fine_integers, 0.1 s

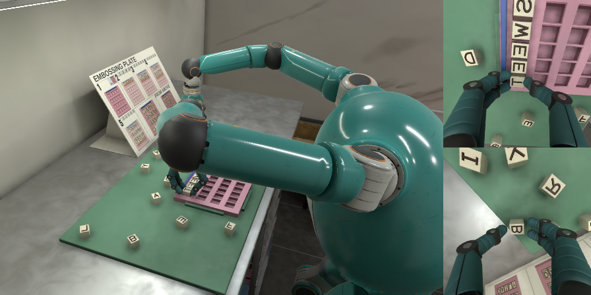R 605 -231 39, 1 -1 -100, 56 83 0, 33, tips 0 -25 145, 12 25 147, -12 24 146. L 470 108 45, 1 -1 -100, -100 -2 -1, 19, tips 0 19 146, 12 -17 147, -12 -18 147. Base. Camera 160 813 635, 25 -82 -51, -94 -33 6
60537,-23062,3913,9141,29977,-87,3271,0,-2534,14538,1151,2452,14671,-1152,2441,14646,46999,10761,4463,-22463,21936,-266,1894,0,1852,14557,1151,-1725,14687,-1152,-1780,14652,0,0,0

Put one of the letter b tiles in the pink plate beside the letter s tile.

60562,-23051,3868,9144,29968,-80,3160,0,-2340,14537,1152,2259,14668,-1151,2250,14644,47005,10763,4473,-22461,21937,-267,430,0,828,14199,1152,-886,14436,-1151,-1088,14420,7,2,0
